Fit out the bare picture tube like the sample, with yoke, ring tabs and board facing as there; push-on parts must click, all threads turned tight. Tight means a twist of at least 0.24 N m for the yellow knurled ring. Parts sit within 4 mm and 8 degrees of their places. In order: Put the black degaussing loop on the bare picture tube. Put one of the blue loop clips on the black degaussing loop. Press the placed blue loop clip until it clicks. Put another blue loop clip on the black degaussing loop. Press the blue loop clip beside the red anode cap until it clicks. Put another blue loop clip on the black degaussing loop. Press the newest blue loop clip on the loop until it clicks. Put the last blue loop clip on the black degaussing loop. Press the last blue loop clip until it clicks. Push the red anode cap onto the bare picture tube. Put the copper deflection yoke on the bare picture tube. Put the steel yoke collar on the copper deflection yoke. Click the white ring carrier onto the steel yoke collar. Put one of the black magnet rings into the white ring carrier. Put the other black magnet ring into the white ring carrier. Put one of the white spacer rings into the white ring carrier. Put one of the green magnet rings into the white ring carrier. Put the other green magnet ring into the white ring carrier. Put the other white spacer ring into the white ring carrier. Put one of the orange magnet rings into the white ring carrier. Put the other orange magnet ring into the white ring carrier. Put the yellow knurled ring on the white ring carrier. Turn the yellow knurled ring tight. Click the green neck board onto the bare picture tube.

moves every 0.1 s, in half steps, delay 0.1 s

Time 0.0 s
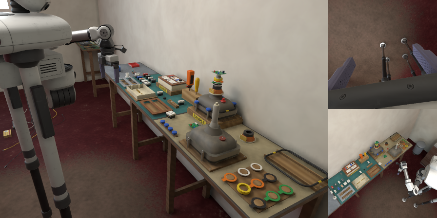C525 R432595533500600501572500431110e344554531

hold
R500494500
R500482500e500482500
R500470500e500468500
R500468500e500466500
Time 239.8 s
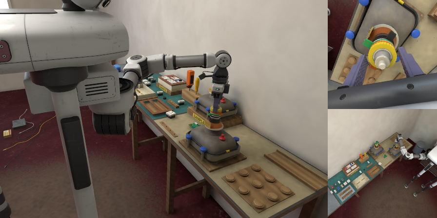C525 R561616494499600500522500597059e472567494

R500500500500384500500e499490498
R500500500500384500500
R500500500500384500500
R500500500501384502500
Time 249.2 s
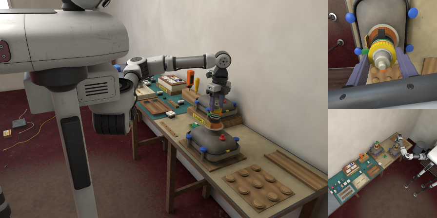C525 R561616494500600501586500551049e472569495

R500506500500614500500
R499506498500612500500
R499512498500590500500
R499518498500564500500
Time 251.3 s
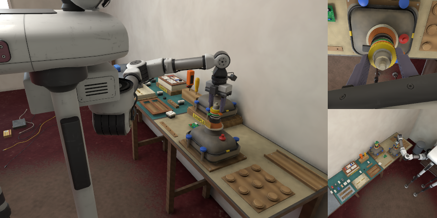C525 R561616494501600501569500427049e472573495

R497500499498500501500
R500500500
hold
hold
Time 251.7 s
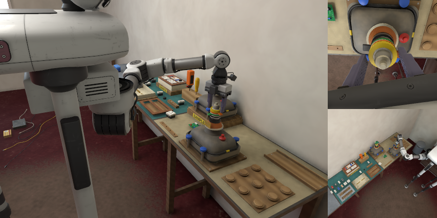C525 R561616494501600501569500427059e472573495

hold
R500478504500496500500e501478497
R503460517500490500511e503456493
R511478549500470500500e510468494
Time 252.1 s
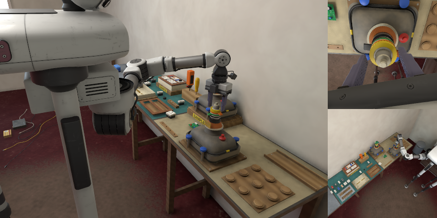C525 R561615494501600500569500428059e472571495

R518514583500450500500
R519542605498436501500
R514556611500432500500
R499562610500430500500
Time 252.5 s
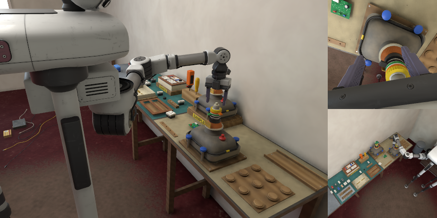C525 R564617513500600500592500460070e476569494

R482564609500430500500
R464566603500430500500
R451566597503432501500
R445576587503438501500
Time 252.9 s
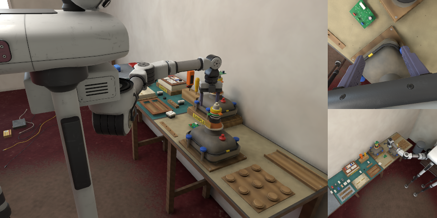C525 R559630535500600499600500510070e479575494

R450588572500448500500
R463600551500464500500
R478600530502478499500
R490582515502490499500
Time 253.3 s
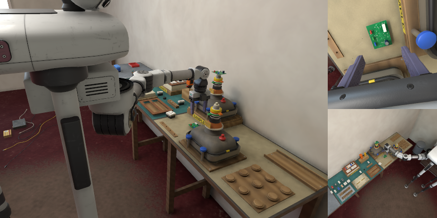C525 R549649548500600500591500542070e477584495

R498558504500496500500
R500530500
R500510500
hold
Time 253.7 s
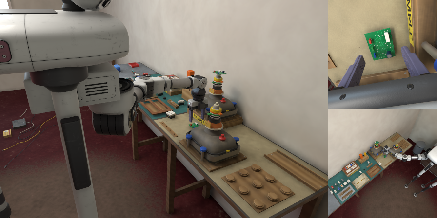C525 R548660549500600500589500545070e478591495

hold
R498518501
R495536503500498500500
R495544503
R498540501
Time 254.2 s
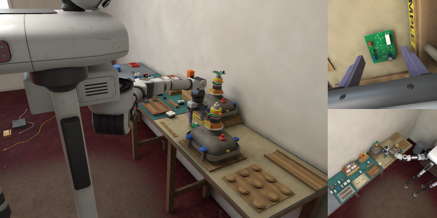C525 R548663550500600500589500546070e478592494

R500536500
R500532500
R500520500
hold
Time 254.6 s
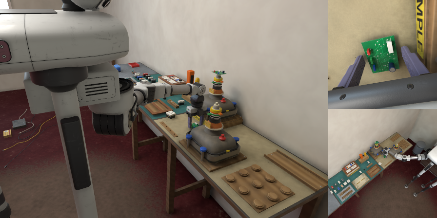C525 R547671550500600500589500546070e479596494

hold
R500500500500500500473
hold
R500500500
hold
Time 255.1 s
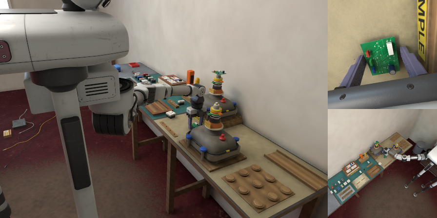C525 R548672550500600500589500546059e479597494

hold
hold
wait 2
R500476500
R500450500
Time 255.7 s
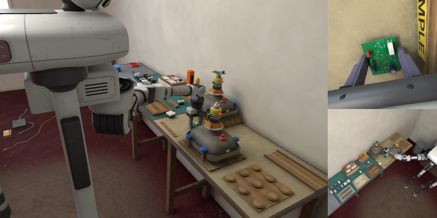C525 R548672550500600500589500546055e479597494

R499420498
R500402493
R502386487500500500500
R504384476
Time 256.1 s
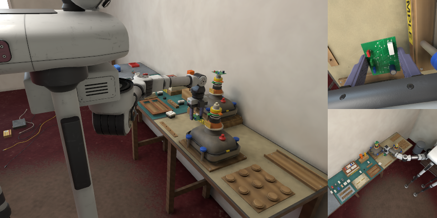C525 R548654549500600500589500546055e476589495

R508386460
R511392449
R513400433
R514408423e482456497
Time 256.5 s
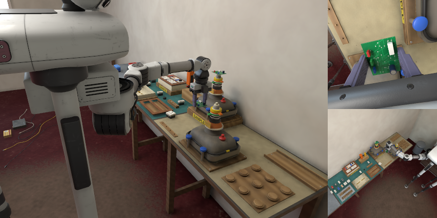C525 R550630540500600501589499546055e472576496

R517418412e486464497
R519428404
R520434399498502501500
R520438399
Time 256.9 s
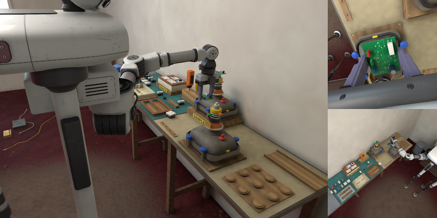C525 R554613521500600501589499546055e468567495

R521442403
R518450414500500500500
R513468436
R510484459
